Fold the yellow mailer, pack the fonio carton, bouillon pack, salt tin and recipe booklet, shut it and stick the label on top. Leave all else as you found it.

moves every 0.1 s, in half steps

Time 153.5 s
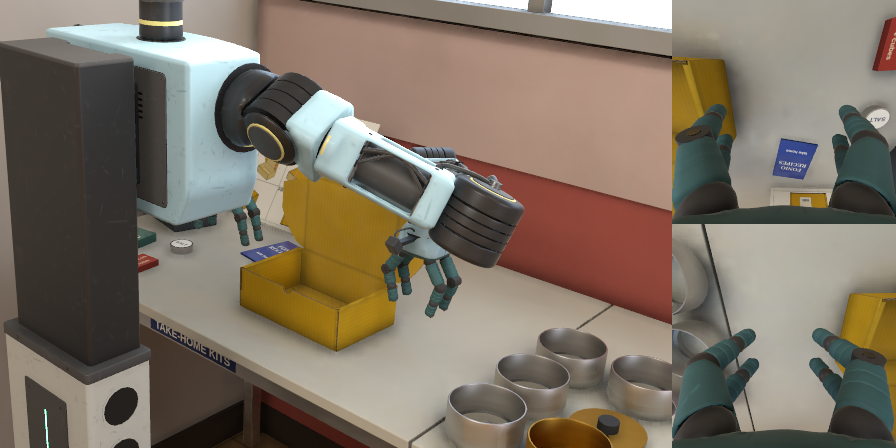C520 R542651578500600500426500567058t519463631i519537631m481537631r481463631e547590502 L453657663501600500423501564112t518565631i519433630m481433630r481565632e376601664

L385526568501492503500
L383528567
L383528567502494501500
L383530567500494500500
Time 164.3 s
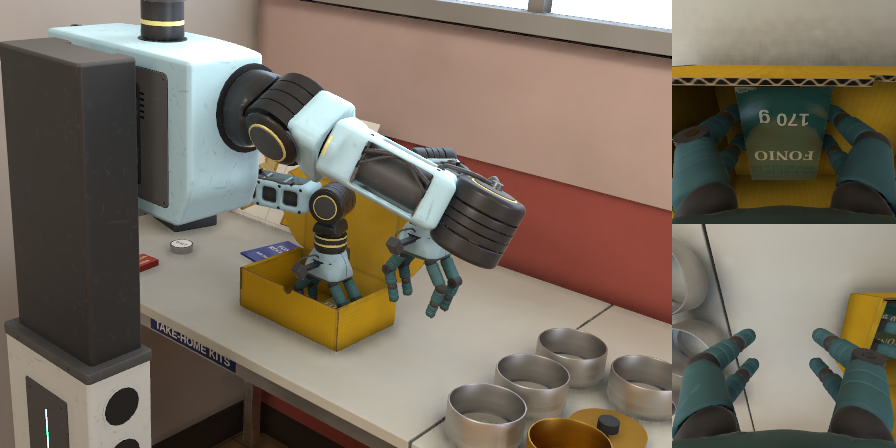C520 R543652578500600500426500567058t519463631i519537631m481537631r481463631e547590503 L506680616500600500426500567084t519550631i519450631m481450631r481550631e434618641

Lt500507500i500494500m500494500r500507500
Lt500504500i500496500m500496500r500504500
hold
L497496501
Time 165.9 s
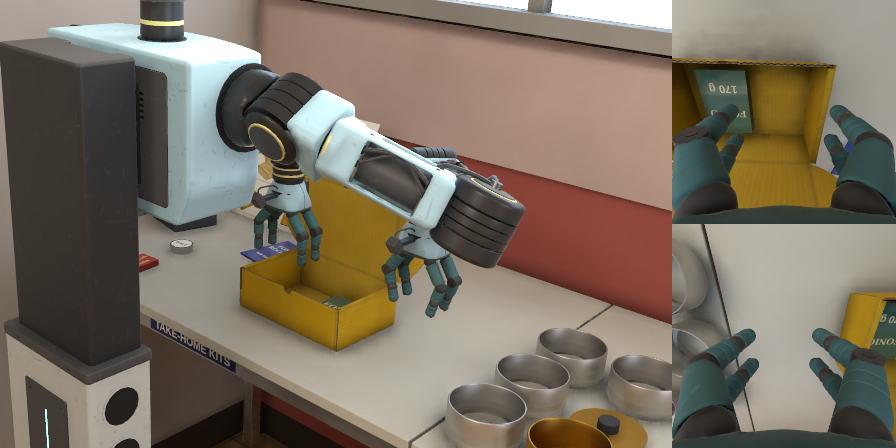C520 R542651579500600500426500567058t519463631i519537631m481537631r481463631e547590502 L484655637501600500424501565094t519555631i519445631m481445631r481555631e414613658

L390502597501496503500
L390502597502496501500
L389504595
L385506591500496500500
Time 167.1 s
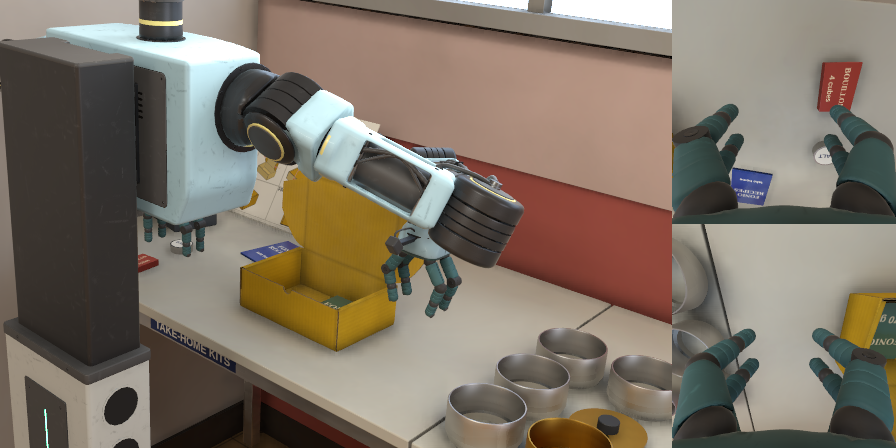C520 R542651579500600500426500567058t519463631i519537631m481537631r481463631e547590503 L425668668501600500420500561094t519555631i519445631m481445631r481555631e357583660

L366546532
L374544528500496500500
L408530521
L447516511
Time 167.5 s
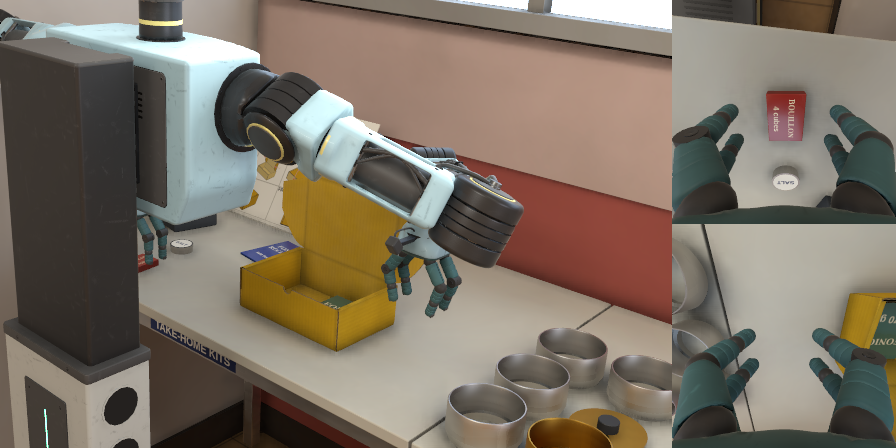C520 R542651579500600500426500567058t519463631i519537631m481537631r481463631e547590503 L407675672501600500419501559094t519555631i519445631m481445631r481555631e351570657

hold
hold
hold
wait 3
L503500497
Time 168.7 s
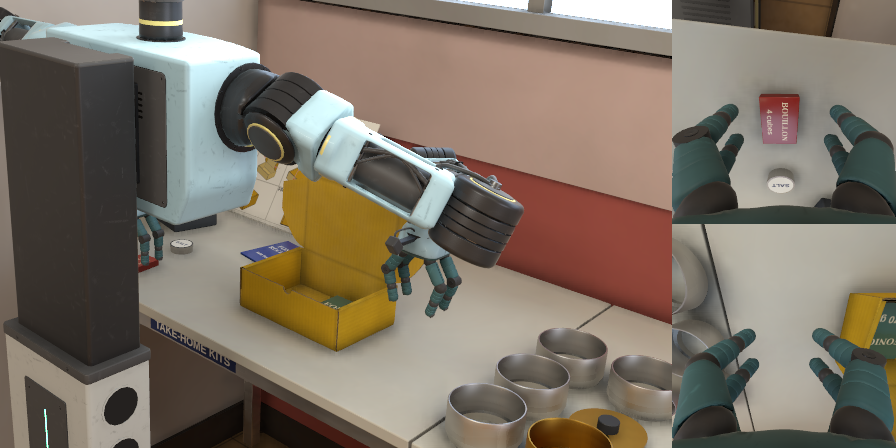C520 R542651579500600500426500567058t519463631i519537631m481537631r481463631e547590503 L406675672501600500419500559093t519555631i519445631m481445631r481555631e351569657

L502506494
L503510492t500488500i500512500m500511500r500489500
L505512493t500495500i500504500m500504500r500491500
L504512495t500495500i500505500m500505500r500496500
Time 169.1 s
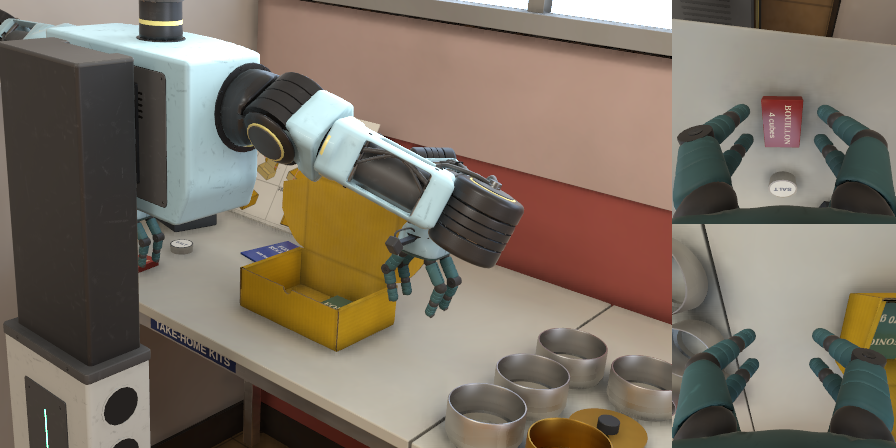C520 R542651579500600500426500567058t519463631i519537631m481537631r481463631e547590503 L406677671501600500419500559068t519542631i519457631m481457631r481542631e351570657

L501514496t500497500i500504500r500496500
L501514498t500497500i500505500m500504500r500497500
L499514497t500499500i500501500m500501500r500499500
L499514497i500501500m500501500r500499500
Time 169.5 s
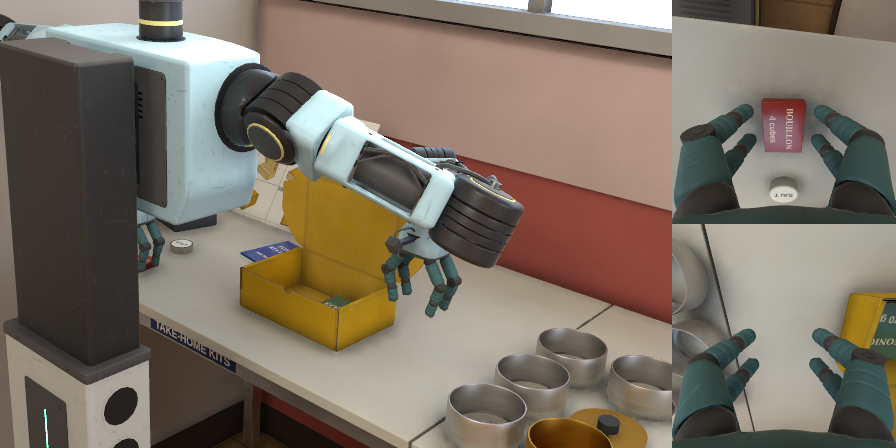C520 R542651579500600500426500567058t519463631i519537631m481537631r481463631e547590503 L407679671501600500419500559062t519539631i519461631m481460631r481540631e351572657

L499514497
L499512497
hold
L498504499
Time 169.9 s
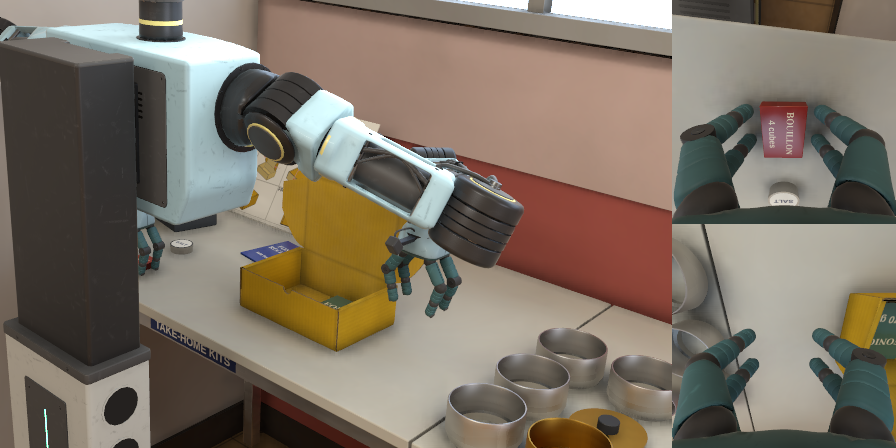C520 R542651579500600500426500567058t519463631i519537631m481537631r481463631e547590503 L407681671501600500419501559062t519539631i519461631m481460631r481540631e352574657

hold
hold
hold
L501498498t500495500i500505500m500505500r500496500
hold
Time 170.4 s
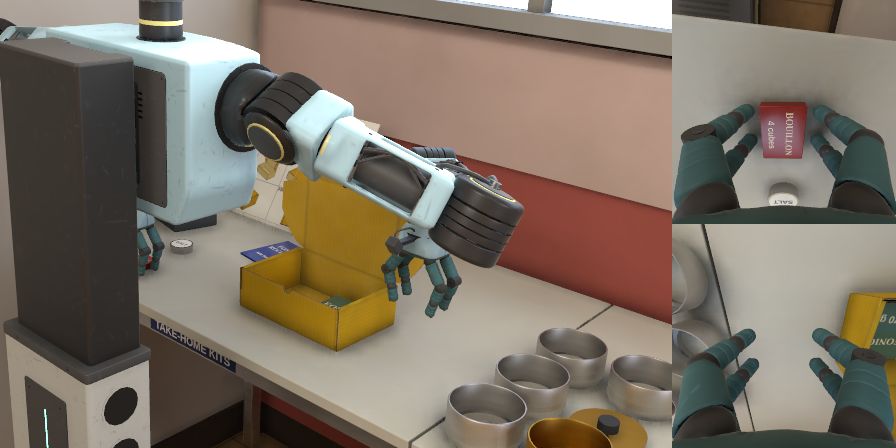C520 R542651579500600500426500567058t519463631i519537631m481537631r481463631e547590503 L407681671501600500419500559057t519536631i519463631m481462631r481538631e352574657

Lt500495500i500505500m500505500r500495500
Lt500495500i500505500m500505500r500495500
Lt500495500i500505500m500505500r500495500
Lt500495500i500505500m500505500r500495500
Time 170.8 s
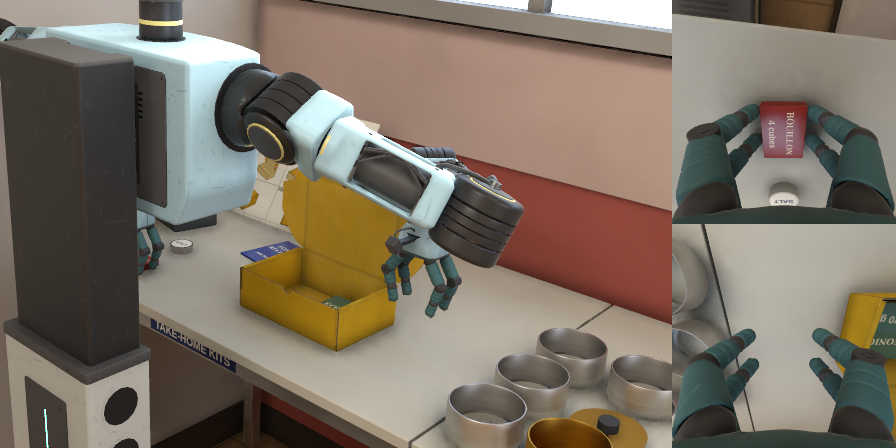C520 R542651579500600500426500567058t519463631i519537631m481537631r481463631e547590503 L407681671501600500419500559046t519531631i519468631m481468631r481533632e352574657

Lt500495500i500505500m500505500r500495500
Lt500501500i500501500m500505500r500494500
Lt500499500i500502500m500502500r500498500
Lt500495499i500507499m500507499r500494499
Lt500492499i500510498m500509498r500491498
hold
Lt500494499m500509498
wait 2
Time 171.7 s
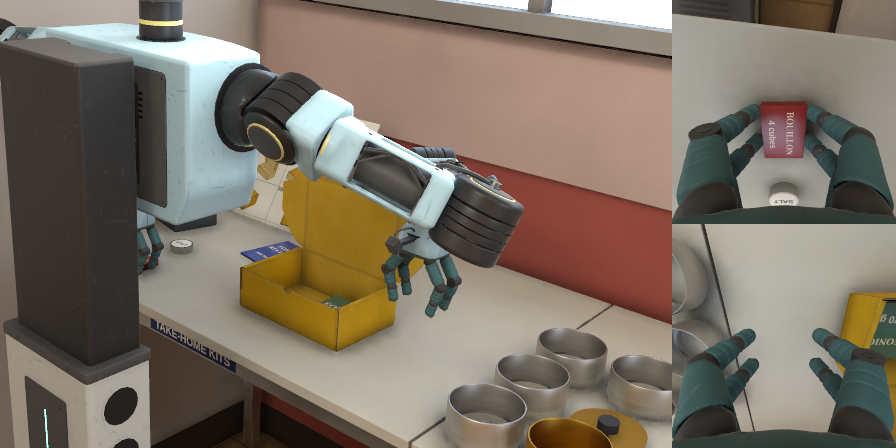C520 R542651579500600500426500567058t519463631i519537631m481537631r481463631e547590503 L407681671501600500419500559043t519529631i519469631m481470631r481530631e352574657

L499484497
L501464498
L505432498
L517410493
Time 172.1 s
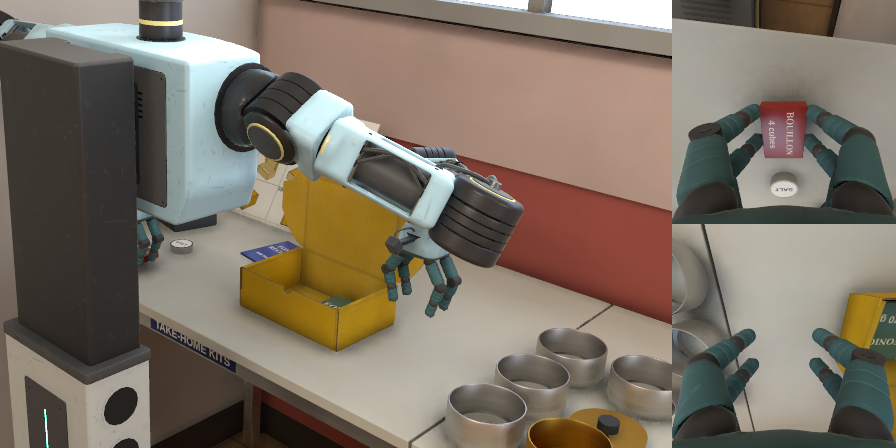C520 R542651579500600500426500567058t519463631i519537631m481537631r481463631e547590503 L407677671500600500419500559043t519529631i519469631m481470631r481530631e351571657

L553412482500502500500
L587430469
L618452461500504500500
L632464457500504500500e550622526
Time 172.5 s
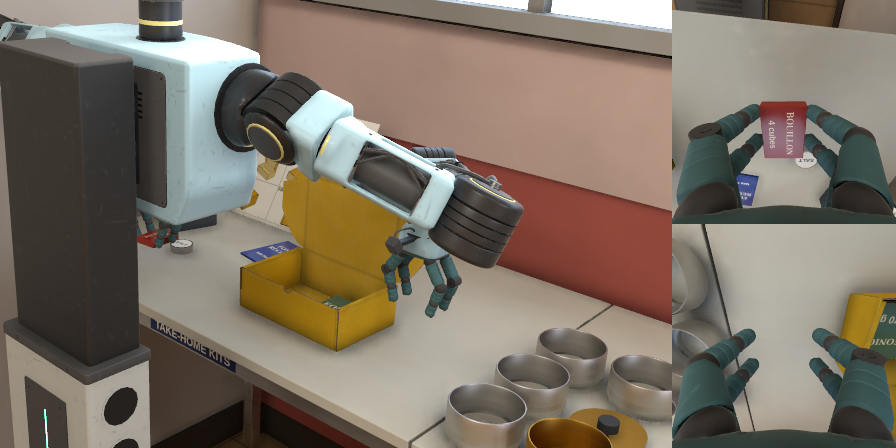C520 R542651578500600500426500567058t519463631i519537631m481537631r481463631e547590503 L421664667500600500420500560043t519529631i519470631m481470631r481530631e352572658

L639470455500506500500e572632530
L640472456
L641474454500506500500
L641474454
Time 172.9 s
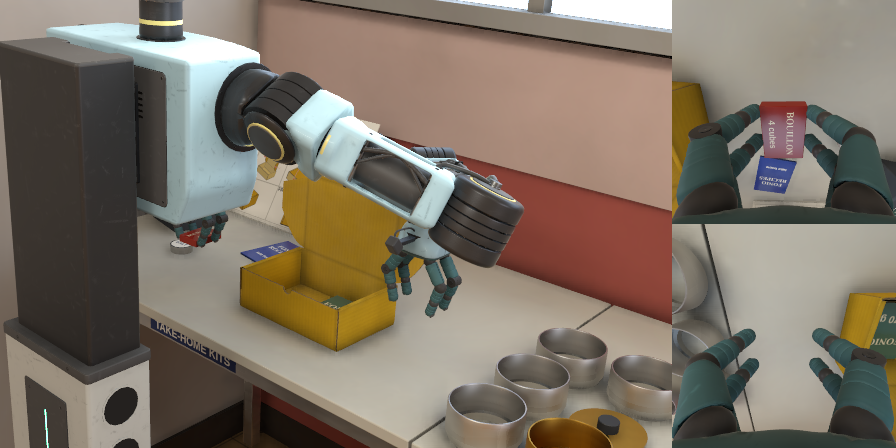C520 R542651579500600500426500567058t519463631i519537631m481537631r481463631e547590503 L443660660500600500422500562043t519529631i519470631m481470631r481530631e365593662

L639474453501506498500
L638476451
L636480444501506498500
L636486439
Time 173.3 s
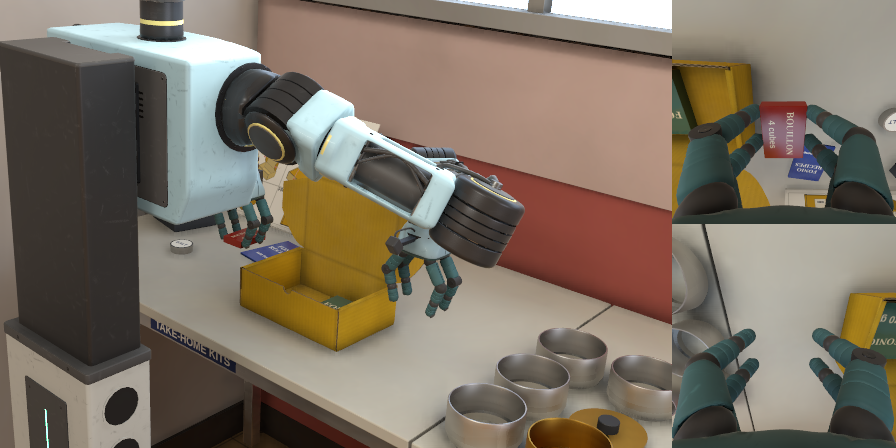C520 R542651579500600500426500567058t519463631i519537631m481537631r481463631e547590503 L466656652500600500423500564043t519529631i519470631m481470631r481530631e387607664

L633490434501506498500
L630496431
L621510432501506498500
L606530440
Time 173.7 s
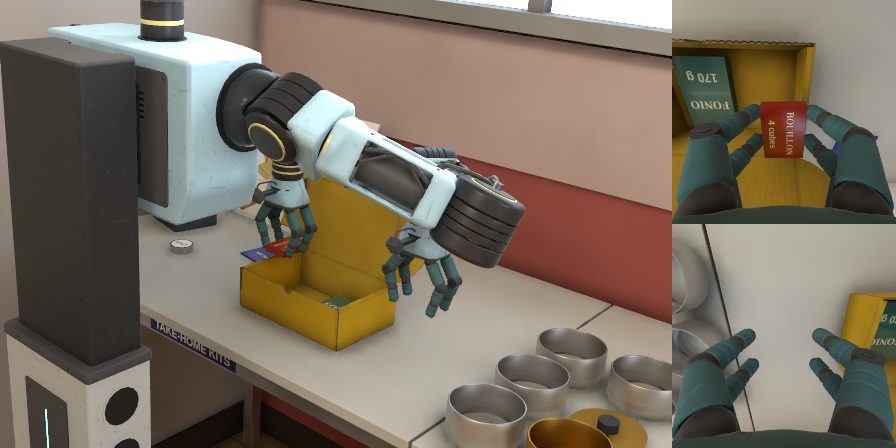C520 R543652578500600500426500567058t519463631i519537631m481537631r481463631e547590503 L487656642499600500425499566043t519529631i519470631m481470631r481530631e411612660

L574558458
L540584476
L512602491
L498604499
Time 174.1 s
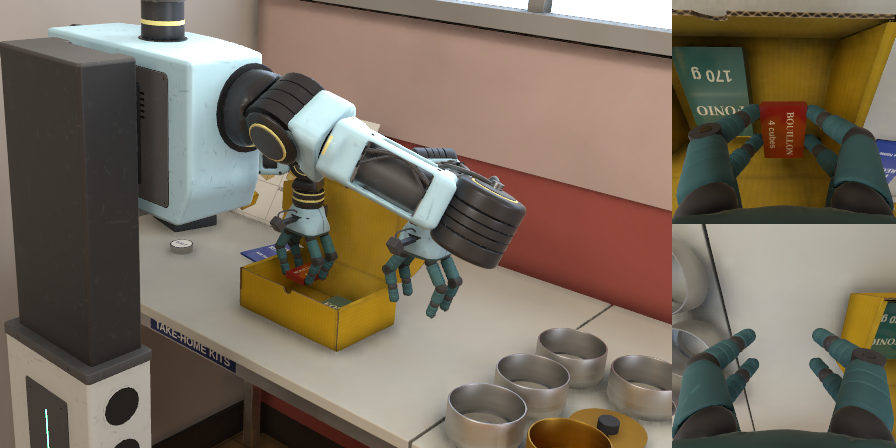C520 R543652578500600500426500567058t519463631i519537631m481537631r481463631e547590502 L494669637499600500426499567043t519529631i519470631m481470631r481530631e420615654

L496590501
L496568501
L496540501
L496520501
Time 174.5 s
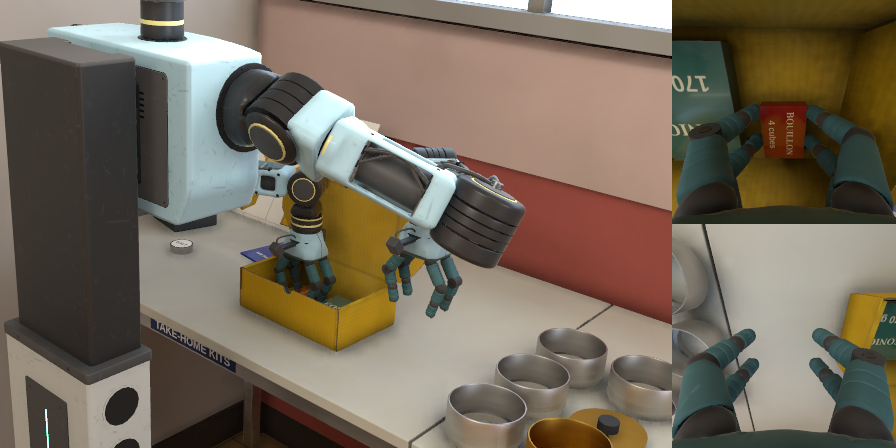C520 R543652578500600500426500567058t519463631i519537631m481537631r481463631e547590502 L494680638500600500426500567043t519529631i519470631m481470631r481530631e419618651

hold
hold
hold
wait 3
L495498502
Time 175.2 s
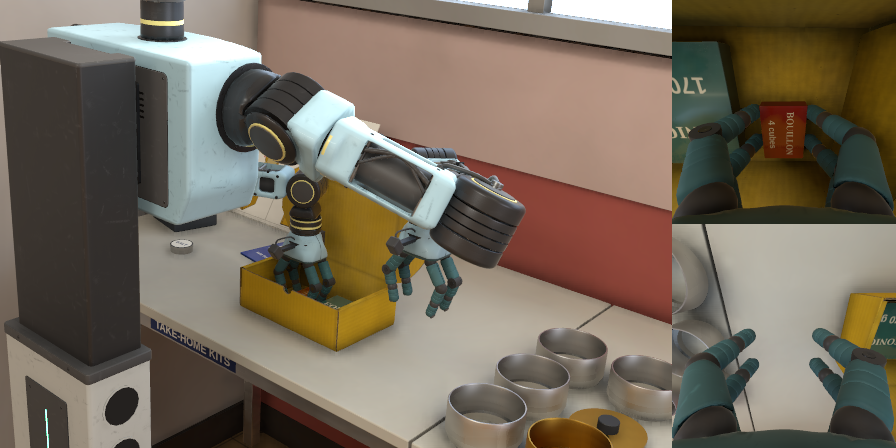C520 R543652578500600500426500567058t519463631i519537631m481537631r481463631e547590502 L494680638500600500426500567043t519529631i519470631m481470631r481530631e419618651

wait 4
Lt500497499i500505499m500504499r500496499
Lt500501500i500501500m500501500r500501500
Lt500502500i500498500m500498500r500502500
Lt500504500i500496500m500496500r500504500
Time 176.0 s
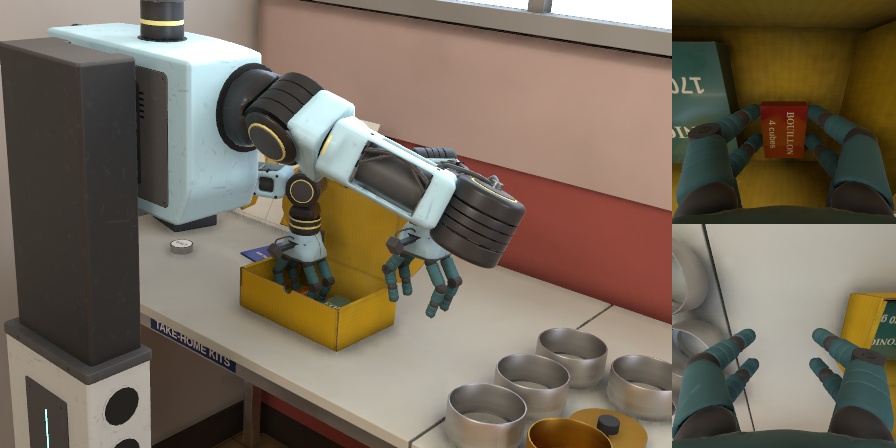C520 R543652578500600500426500567058t519463631i519537631m481537631r481463631e547590502 L494680638500600500426500567046t519531631i519469631m481469631r481531631e419618651

Lt500510500i500489500m500489500r500510500
Lt500518500i500483500m500483500r500517500
Lt500514500i500487500m500486500r500514500
Li500491500
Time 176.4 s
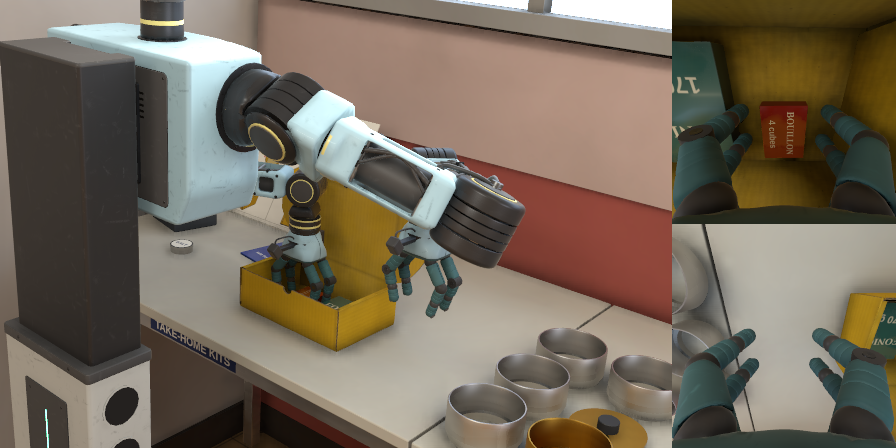C520 R543652578500600500426500567058t519463631i519537631m481537631r481463631e547590502 L494680638500600500426500567076t519547631i519455632m481454632r481546632e419618651

Li500495499
Li500496499
L498492499i500496499
L499478497t500501499r500501499
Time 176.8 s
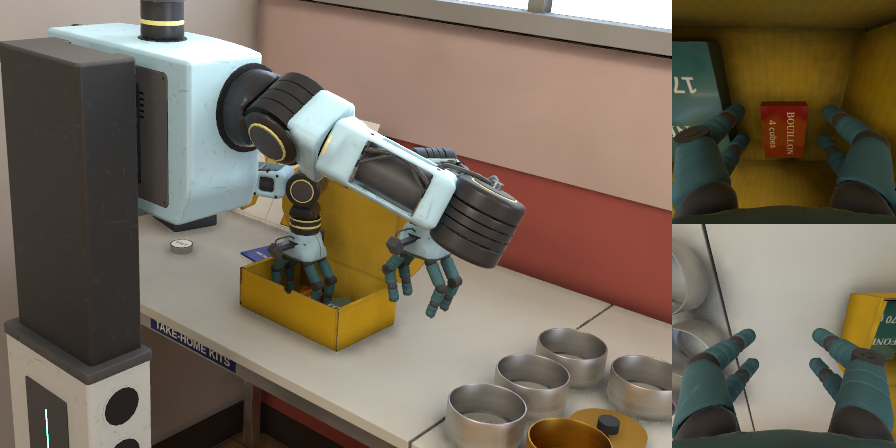C520 R543652578500600500426500567058t519463631i519537631m481537631r481463631e547590502 L494680638500600500426500567079t519548631i519452631m481452631r481548632e419618651

L505454493
L511426487
L513402486
L508386490i500501500
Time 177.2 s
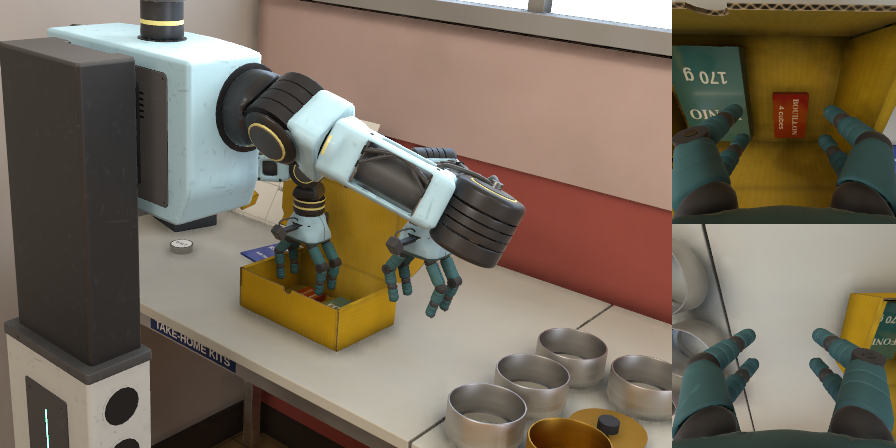C520 R543652578500600500426500567058t519463631i519537631m481537631r481463631e547590502 L496668636500600500426500567082t519548630i519450631m481452631r481548631e420616653

L483394507t500500501
L446420528
L411452547
L390478561
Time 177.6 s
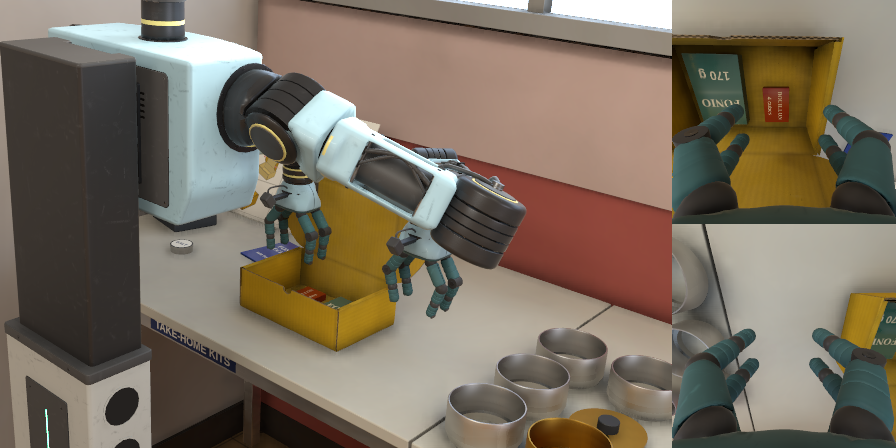C520 R543652578500600500426500567058t519463631i519537631m481537631r481463631e547590502 L488656640501600500426500567081t519549631i519451631m481452631r481548631e416613658

L379492566
L376502569e374470534
L381508575
L387516581
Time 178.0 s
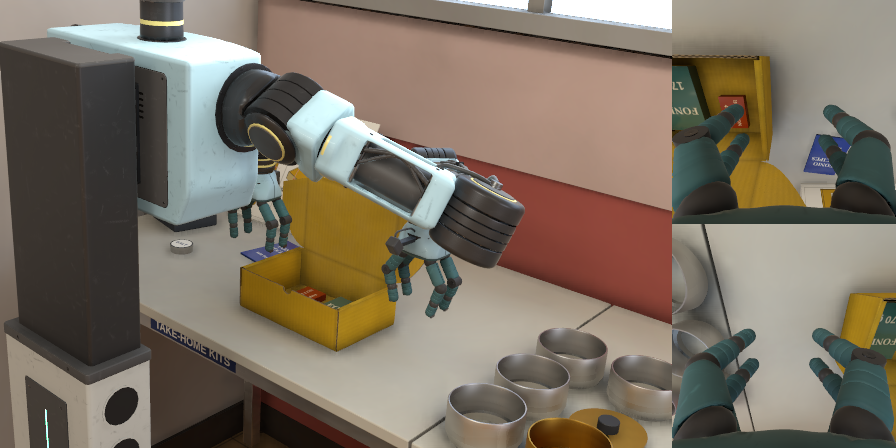C520 R542652578500600500426500567058t519463631i519537631m481537631r481463631e547590502 L469656652501600500426501567081t519549631i519451631m481452631r481548631e396609663

L393526588
L402532593
L407536597
L410538600
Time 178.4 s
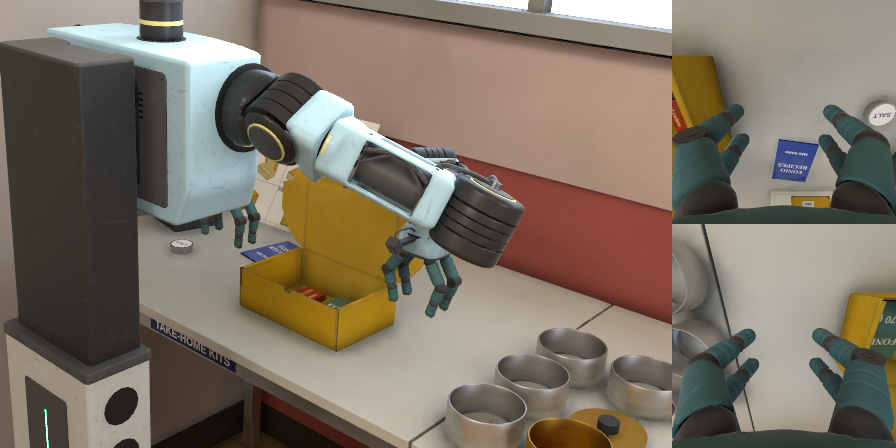C520 R542651579500600500426500567058t519463631i519537631m481537631r481463631e547590502 L454661666500600500426501567081t519548631i519451631m481452631r481548631e379602664

L412540601
L413540599
L413540599
L413538599
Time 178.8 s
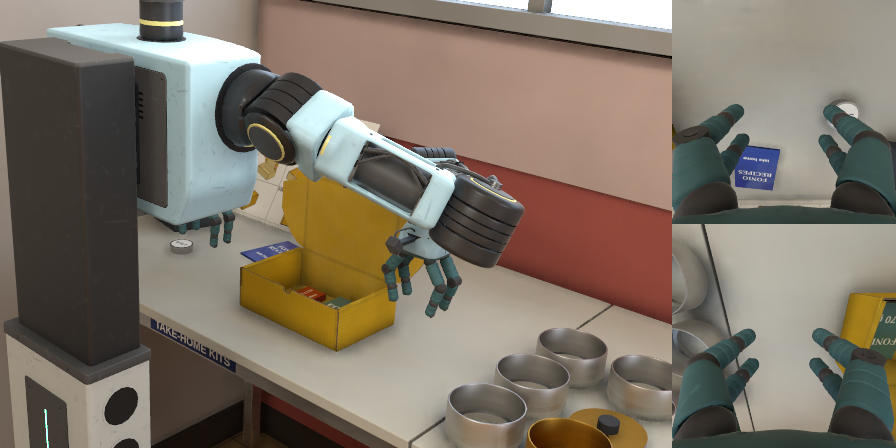C520 R542651579500600500426500567058t519463631i519537631m481537631r481463631e547590502 L440668683500600499426501567081t519548631i519451631m481452631r481548631e369595663

L413538599
L413538599
L427532582
L452520553
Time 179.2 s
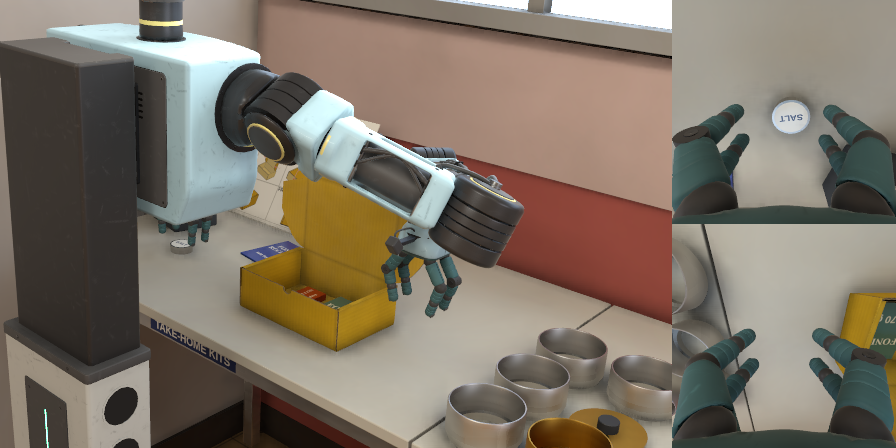C520 R542651579500600500426500567058t519463631i519537631m481537631r481463631e547590502 L427674698500600499426501567081t519548631i519451631m481452631r481548631e364592662

hold
hold
hold
hold
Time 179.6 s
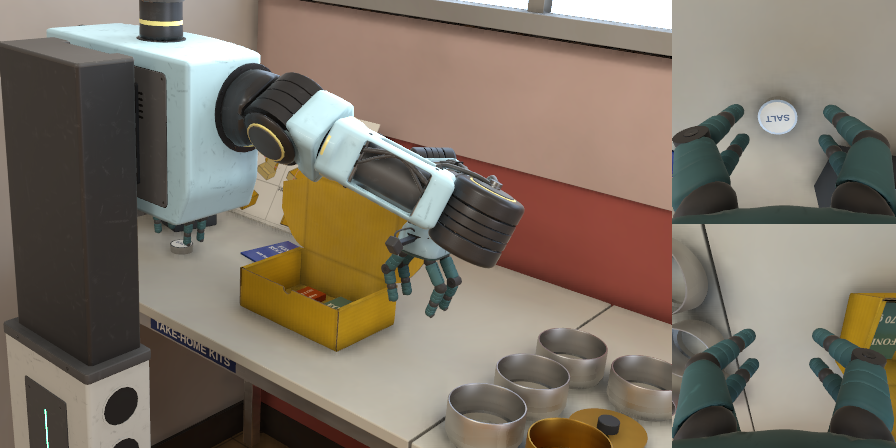C520 R542651579500600500426500567058t519463631i519537631m481537631r481463631e547590502 L425675700500600500426500567081t519548631i519451631m481452631r481548631e364591662

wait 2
L501498496
hold
L503498497
hold
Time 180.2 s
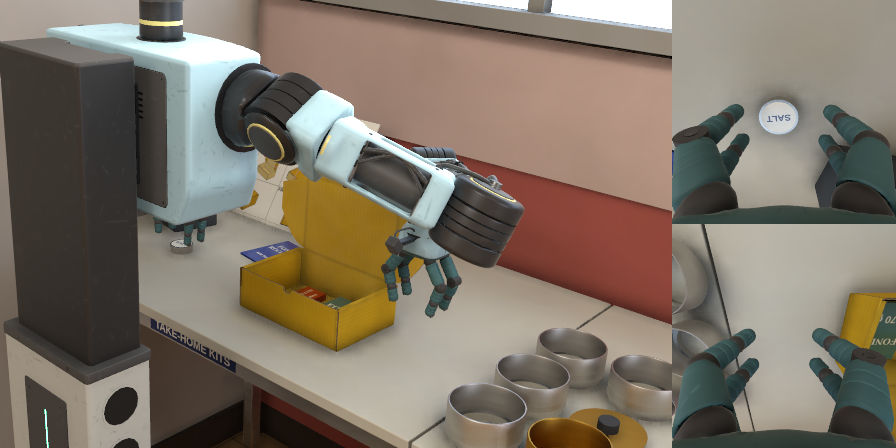C520 R542651579500600500426500567058t519463631i519537631m481537631r481463631e547590503 L425674699500600500426500567081t519548631i519451631m481452631r481548631e364591662

hold
hold
L499500497t500496500i500506501m500504500r500494501
L499502496
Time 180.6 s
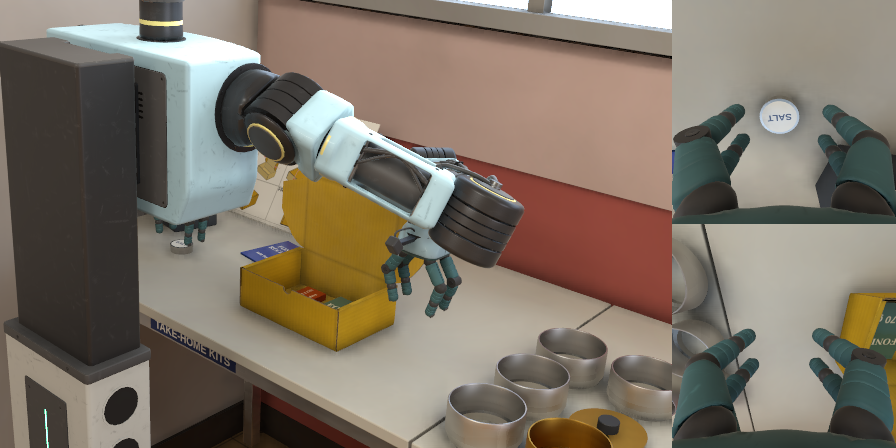C520 R542651579500600500426500567058t519463631i519537631m481537631r481463631e547590502 L425675699500600500426500567077t519547631i519453631m481453631r481546631e364592662

L502508494t500496500m500504500r500494500
L505510493t500496500i500504500m500504500r500495500
L505512493t500496500i500504500m500504500
L504512495t500499500i500500499m500501500r500498500
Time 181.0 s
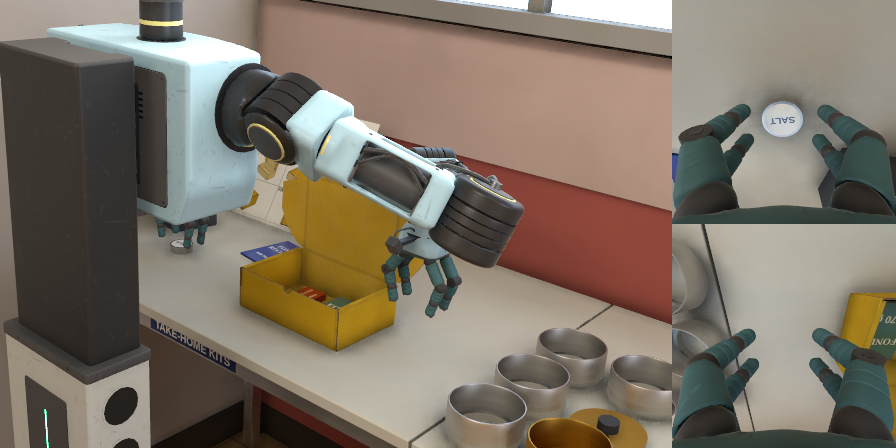C520 R542651579500600500426500567058t519463631i519537631m481537631r481463631e547590502 L426676699500600500426500567067t519542631i519458631m481458631r481541631e365593662

L501514496t500496500i500506500m500507500r500493500
L501514498t500499500i500501500m500501500r500499500
L499514497t500496500i500507500m500507500r500494500
L499514497t500500499i500499500m500499500r500502500
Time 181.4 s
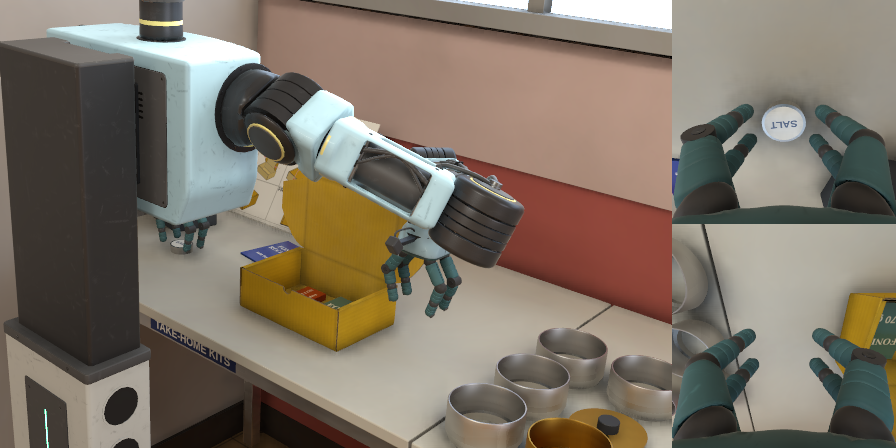C520 R542651579500600500426500567058t519463631i519537631m481537631r481463631e547590502 L426679698500600500426500567061t519539631i519462631m481462631r481537631e366594662

L499514497i500499500m500499500
L499514497t500501500
Lr500502500
L500506500
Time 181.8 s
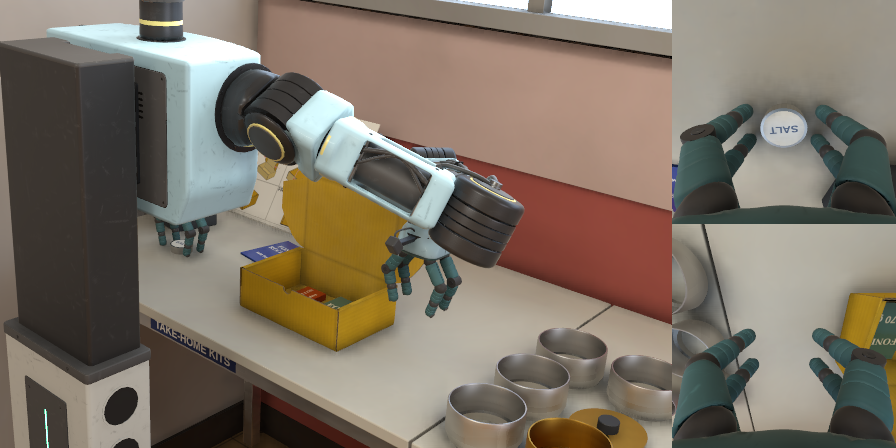C520 R542651579500600500426500567058t519463631i519537631m481537631r481463631e547590502 L426681698500600500426500567063t519540631i519460631m481460631r481539631e366595662

hold
hold
hold
L499498497t500495500i500504500m500504500r500495500
hold
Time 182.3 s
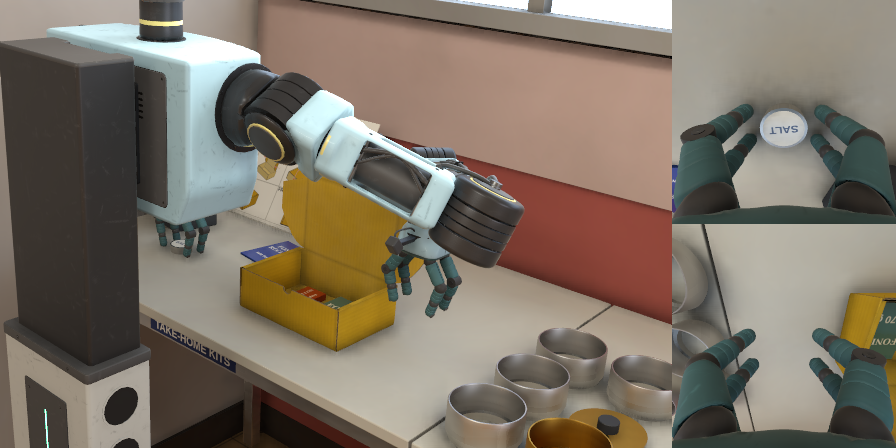C520 R542651579500600500426500567058t519463631i519537631m481537631r481463631e547590502 L426681699500600500426500567060t519538631i519462631m481461631r481538631e366595662

Lt500495500i500505500m500505500
Lt500495500i500505500m500505500r500495500
Lt500495500i500505500m500505500r500495500
Lt500495500i500505500m500505500r500495500
